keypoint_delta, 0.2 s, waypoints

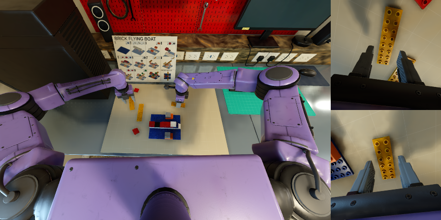R 89 642 381, 0 100 0, 15 0 99, 48. L -235 624 388, 0 100 0, 97 0 23, 47. Base. Head -1 63. Camera 684, 0 89 45, 100 0 0

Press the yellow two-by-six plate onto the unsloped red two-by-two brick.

R500516500499499500500499500 L501500501499500497498499498 E500499
